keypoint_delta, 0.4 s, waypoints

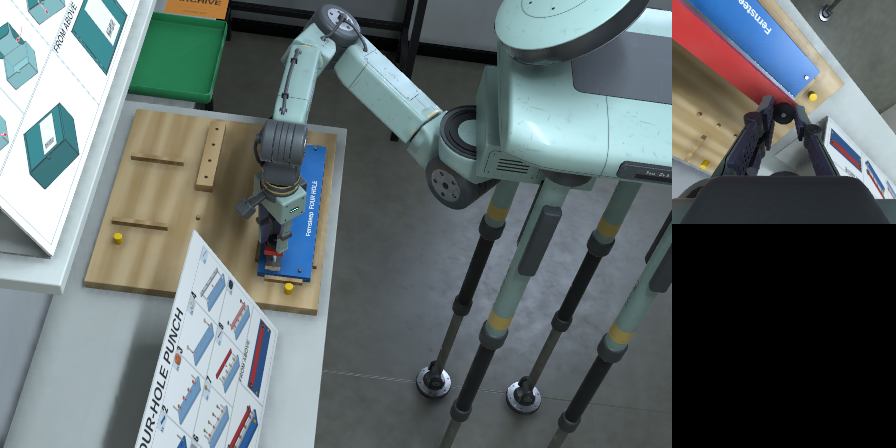R 26 1367 1080, 0 100 0, 61 0 -79, 25. Base. Camera 2311, 8 77 63, 100 -10 0

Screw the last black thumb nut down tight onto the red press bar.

R500500500535500497464500503 B500500500
